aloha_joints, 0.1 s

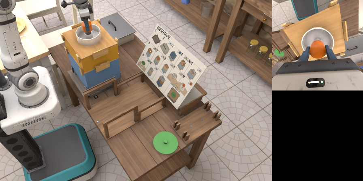R joints -22 3 109 0 68 29, 446 154 433, 1 0 -100, 12 99 0, 53. Torso joints 520. Base. Camera 226 -966 1288, 25 56 -79, 91 -42 0
[-0.382, 0.048, 1.907, -0.006, 1.179, 0.505, 0.48, 0.520, 0.000, 0.000, 0.000]

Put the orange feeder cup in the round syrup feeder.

[-0.384, 0.064, 1.942, -0.006, 1.128, 0.507, 0.38, 0.520, 0.000, 0.000, 0.000]
